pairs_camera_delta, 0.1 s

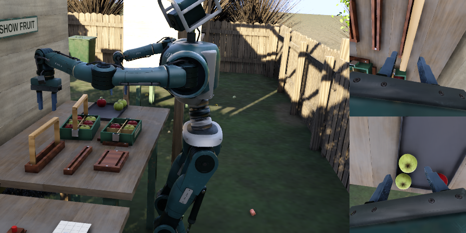R -329 -139 2244, -4 95 30, -96 5 -28, 72. L -520 -38 1567, -5 95 30, -99 -9 10, 46. Base. Camera 685, 5 -95 -31

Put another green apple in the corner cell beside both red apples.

R: position x=+0 y=+4 z=+3 rotation rx=+0.2 ry=-0.2 rz=+0.3 | L: position x=+0 y=+0 z=+0
